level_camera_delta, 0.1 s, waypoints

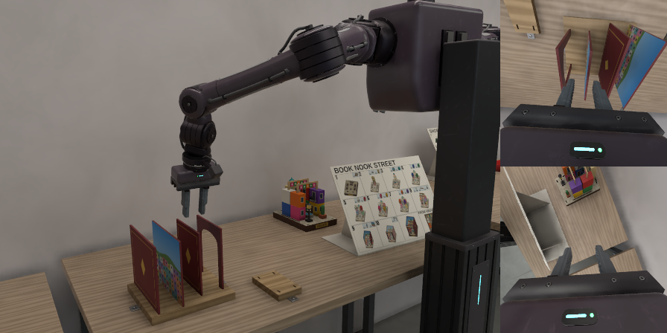R 516 97 1662, -30 95 -6, -21 0 98, 42. L -148 301 996, -12 97 21, -86 1 -52, 32. Base. Camera 532, 0 19 98, 100 2 0

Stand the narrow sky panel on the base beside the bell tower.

R500500500500501499500 L496508493500502500500 B500500500
